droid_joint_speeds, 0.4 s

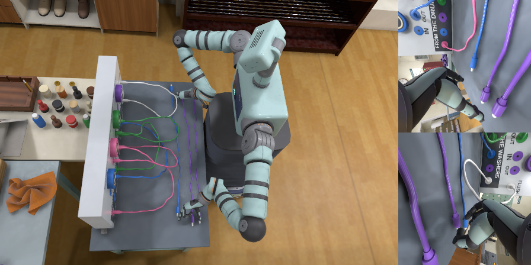R joints 68 38 -118 132 80 -155 165, 297 -219 22, 12 -64 -76, 98 19 -1, 14, tips 15 20 90, 14 58 91, 6 37 63. L joints 26 91 -82 136 19 -99 109, 278 451 42, 1 66 -75, -100 1 0, 55, tips 13 6 104, 12 -86 105, 5 -37 62. Torso joints 281. Base. Camera 413 654 1382, -13 -42 -90, -99 5 12

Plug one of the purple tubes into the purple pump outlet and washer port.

[-0.01, -0.02, 0.02, -0.02, 0.04, -0.04, 0.02, 0.82, 0.000, 0.000, 0.000, 0.000, 0.000, 0.000, 0.000, 0.000, 0.000, -0.01, -0.02, -0.01, -0.01, -0.02, -0.01, 0.01, 0.32, 0.000, 0.000, 0.000, 0.000, 0.000, 0.000, 0.000, 0.000, 0.000, 0.001, 0.000, 0.000, 0.000]
